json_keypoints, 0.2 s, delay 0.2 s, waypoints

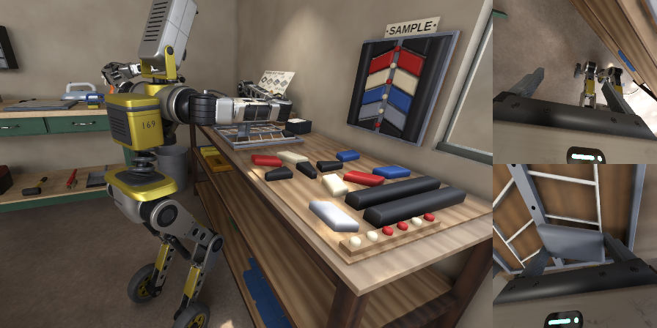R 451 -63 70, 3 7 -100, -49 -87 -7, 99. L 302 296 158, 0 0 -100, 0 -100 0, 110. Base. Camera -452 -774 364, 73 56 -39, 61 -79 3
{"right": {"points": [447.5, -71.2, 190.0, 480.1, -11.9, 74.5, 421.7, -114.8, 66.1]}, "left": {"points": [302.2, 295.9, 277.7, 302.2, 230.9, 157.7, 302.2, 360.9, 157.7]}, "base": [0.0, 0.0, 0.000]}

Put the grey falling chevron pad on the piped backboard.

{"right": {"points": [449.1, -70.7, 174.9, 479.5, -16.5, 58.7, 426.1, -110.9, 51.6]}, "left": {"points": [302.5, 295.9, 277.8, 302.6, 230.8, 157.8, 302.7, 360.8, 157.7]}, "base": [0.1, -0.3, 0.001]}
